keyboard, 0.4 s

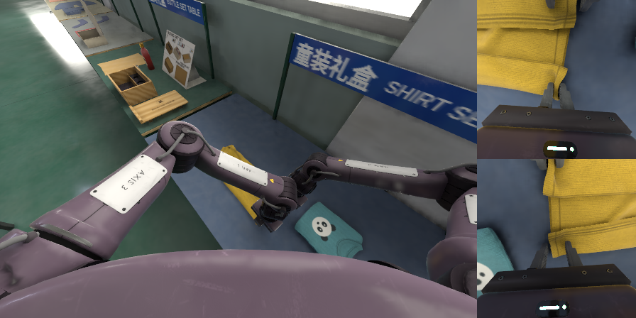R 200 680 260, -6 99 8, -62 -10 78, 34. L 91 680 178, -8 99 9, 62 12 -78, 12. Base. Head 0 54. Camera 695, 0 81 58, 100 0 0

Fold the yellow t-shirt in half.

R> a4 w5 i1 j1 x34 L> a4 r1 w5 i2 j1 x12
